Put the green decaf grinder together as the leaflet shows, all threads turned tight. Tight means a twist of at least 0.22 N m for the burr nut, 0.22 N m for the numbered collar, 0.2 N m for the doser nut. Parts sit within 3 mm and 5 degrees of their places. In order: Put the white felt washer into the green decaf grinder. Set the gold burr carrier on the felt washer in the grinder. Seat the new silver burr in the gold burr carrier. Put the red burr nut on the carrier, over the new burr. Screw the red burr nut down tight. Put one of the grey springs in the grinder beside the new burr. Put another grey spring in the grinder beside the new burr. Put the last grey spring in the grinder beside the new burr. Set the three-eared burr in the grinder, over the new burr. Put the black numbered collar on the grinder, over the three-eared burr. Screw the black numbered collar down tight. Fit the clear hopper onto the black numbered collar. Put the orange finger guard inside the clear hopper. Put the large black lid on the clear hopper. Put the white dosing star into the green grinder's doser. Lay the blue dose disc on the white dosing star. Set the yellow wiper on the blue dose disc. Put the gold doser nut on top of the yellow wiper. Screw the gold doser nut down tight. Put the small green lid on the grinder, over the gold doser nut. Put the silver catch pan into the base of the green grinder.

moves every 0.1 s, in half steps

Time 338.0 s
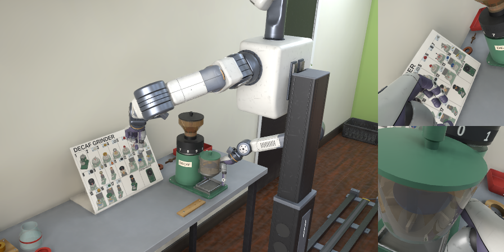C521 R538732676476593471423500563089t515495625i523598626m506599625r490543556l478542551e641654652 L455668619500600500528500404029t515476624i524431625m506431625r490460566l478461560e479586523

R501486502500498500500
R504468505e519496511
R517446522503494498500m500502500r500499501l500499501e542490546
R535432547506490495500t500499500i500501500r500499502e558484576
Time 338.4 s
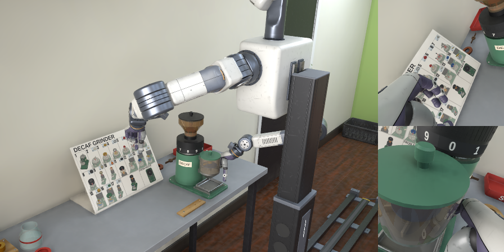C521 R540724678478593472421500561089t515495625i523598626m506600625r490542556l478541551e644653655 L455668619500600500528500404029t515476624i524431625m506431625r490460566l478461560e479586523

R551422570511484491500i500502500m500501500r500498506l501498505e569474599
R561422582514480492500t500498500r500499504l501499504
R566424588515478490500i500501500r500498504l501499506
R568426591515478490500i500501500r500498503
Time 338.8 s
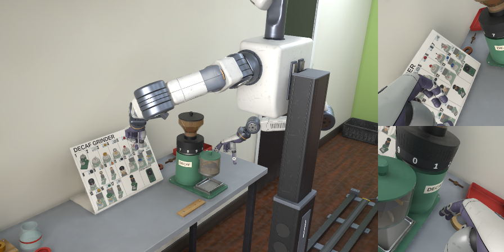C521 R552709695487597479414499551093t515493624i524600626m506601625r490540562l478540557e658647675 L455668619500600500528500404029t515476624i524431625m506431625r490460566l478461560e479585523

R563432585515480490500r500499503l501499504
R557442577512484493500l500500502
R543456560509488495500r500500502
R531470542r500501501
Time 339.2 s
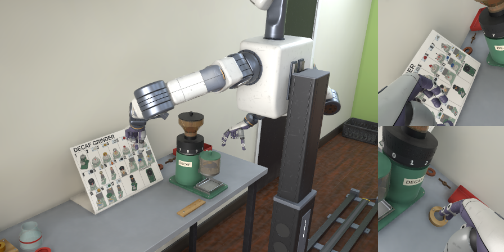C521 R563699709493599485409500541093t515493624i524601626m506601625r490539565l478539560e668634693 L455668619500600500528500404029t515476624i524431625m506431625r490460566l478461560e479585523

R516484523502496499500r500501501
Rr500501501
hold
hold
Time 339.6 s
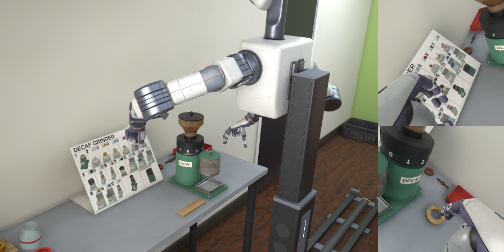C521 R564698711493599486409500540093t515493624i524601626m506601625r490540566l478539560e669631697 L455668619500600500528500404029t515476624i524431625m506431625r490460566l478461560e479585523

hold
hold
hold
hold
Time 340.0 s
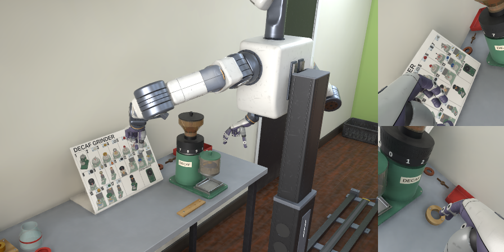C521 R564698711493599486409500540093t515493624i524601626m506601625r490540566l478539560e669631697 L455668619500600500528500404029t515476624i524431625m506431625r490460566l478461560e479585523

hold
hold
hold
hold
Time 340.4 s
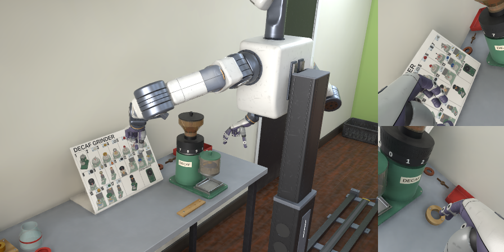C521 R564698711493599486409500540093t515493624i524601626m506601625r490540566l478539560e669631697 L455668619500600500528500404029t515476624i524431625m506431625r490460566l478461560e479585523

done
